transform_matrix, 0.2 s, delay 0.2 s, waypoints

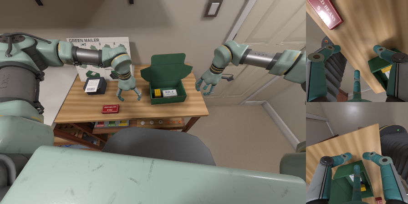R 531 -253 975, 0 0 -100, -79 61 0, 33, tips 0 -24 146, 21 12 147, -21 12 146. L 448 178 972, 0 -1 -100, 99 15 0, 91, tips 0 53 147, 46 -27 147, -46 -26 147. Base. Head 6 56. Camera 97 7 1457, 54 6 -84, 11 -99 0
right matrix: -0.615 -0.789 -0.004 0.531 -0.789 0.615 0.000 -0.253 0.002 0.003 -1.000 0.975; gripper: 0.033; thumb: 0.000 -0.024 0.146; index: 0.021 0.012 0.147; middle: -0.021 0.012 0.146
left matrix: -0.152 0.988 0.005 0.448 0.988 0.152 -0.006 0.178 -0.007 0.004 -1.000 0.972; gripper: 0.091; thumb: 0.000 0.053 0.147; index: 0.046 -0.027 0.147; middle: -0.046 -0.026 0.147
base: 0.000 0.000 0.000
head: 0.108 0.986

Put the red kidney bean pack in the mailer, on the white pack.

right matrix: -0.615 -0.789 -0.003 0.530 -0.789 0.615 -0.001 -0.253 0.003 0.002 -1.000 0.975; gripper: 0.032; thumb: 0.000 -0.024 0.147; index: 0.022 0.013 0.147; middle: -0.021 0.013 0.147
left matrix: -0.179 0.984 0.000 0.400 0.984 0.179 -0.005 0.287 -0.005 -0.001 -1.000 0.970; thumb: 0.000 0.054 0.146; middle: -0.046 -0.027 0.147
base: 0.000 0.000 -0.001
